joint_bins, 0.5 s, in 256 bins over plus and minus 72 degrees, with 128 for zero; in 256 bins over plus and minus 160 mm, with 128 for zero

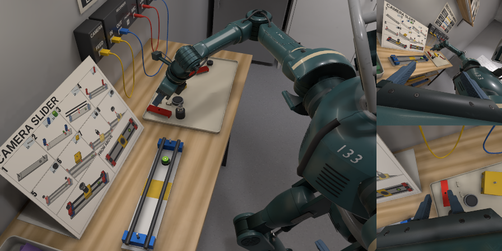R joints 86 83 -87 118 -119 78 66, 456 -428 93, 43 -25 -87, -47 -88 2, 40. L joints 8 50 35 126 -45 82 -7, 307 243 307, 19 -97 -13, -88 -22 42, 110. Torso joints 304. Base. Camera 482 395 792, -11 -69 -71, -99 15 0

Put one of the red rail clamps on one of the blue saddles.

127 129 128 126 126 127 133 92 128 128 128 128 128 128 128 255 128 128 128 128
